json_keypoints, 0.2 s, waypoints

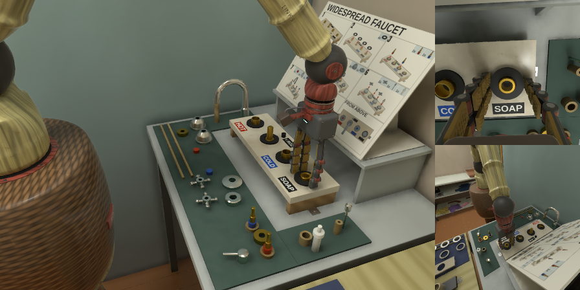R 679 47 75, -1 0 -100, 23 -97 0, 54. Camera 398 -597 599, 8 83 -55, 100 -10 -1
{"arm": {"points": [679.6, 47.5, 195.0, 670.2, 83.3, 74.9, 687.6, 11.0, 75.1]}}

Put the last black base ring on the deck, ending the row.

{"arm": {"points": [678.6, 47.7, 191.8, 670.7, 81.0, 71.6, 687.1, 13.1, 72.0]}}
